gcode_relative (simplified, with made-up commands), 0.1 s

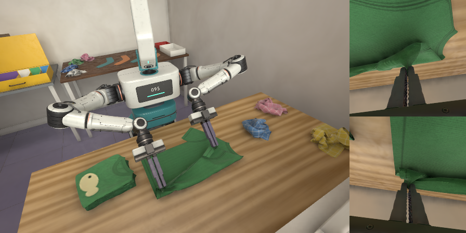R 580 -141 850, 83 4 -56, -5 100 0, 5. L 505 150 871, 76 1 -65, -1 100 0, 4. Base. Camera 964 -215 1450, -76 29 -59, 40 91 -6

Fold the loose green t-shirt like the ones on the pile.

T1 G91 G1 X-2.0 Y-0.4 Z-2.2 A0.0 B-0.6 C0.0 S6.8
T2 G91 G1 X-3.1 Y0.2 Z-5.0 A0.0 B-0.5 C0.0 S6.2
